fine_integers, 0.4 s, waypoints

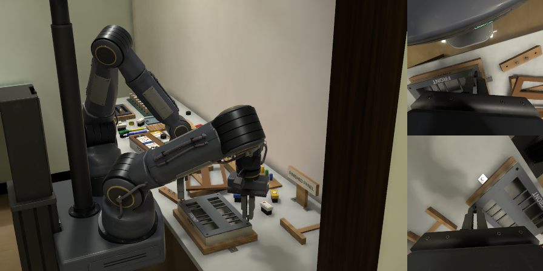R 405 -187 845, 0 0 -100, -76 65 0, 7. L 275 16 845, 0 0 -100, 35 94 0, 7. Base. Camera -200 -1285 1576, 37 86 -36, 92 -40 -2
40499,-18654,84500,-13095,28501,11,726,27455,1619,84452,-5613,-30882,-57,718,0,0,0

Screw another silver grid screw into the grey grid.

40479,-18500,84426,-13093,28504,9,0,27433,1774,84329,-5613,-30884,-55,0,-12,19,1
